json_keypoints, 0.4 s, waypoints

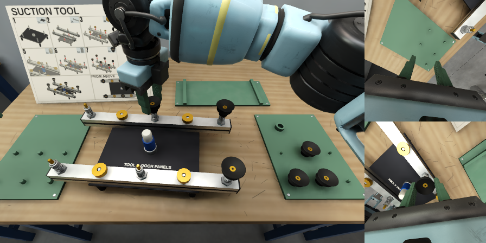R 509 74 989, 0 0 -100, 90 -44 0, 42. L 418 389 1018, 0 0 -100, -93 -37 0, 46. Base. Head 0 50. Camera 200 0 1281, 65 0 -76, 0 -100 0
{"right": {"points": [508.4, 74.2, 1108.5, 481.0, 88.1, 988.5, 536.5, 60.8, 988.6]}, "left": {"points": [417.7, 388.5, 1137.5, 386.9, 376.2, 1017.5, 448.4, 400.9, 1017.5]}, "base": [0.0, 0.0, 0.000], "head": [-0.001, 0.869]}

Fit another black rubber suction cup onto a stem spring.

{"right": {"points": [508.5, 74.3, 1109.5, 473.9, 91.7, 989.5, 543.7, 57.3, 989.6]}, "left": {"points": [417.8, 388.6, 1137.0, 386.9, 376.4, 1017.0, 448.5, 401.1, 1017.0]}}
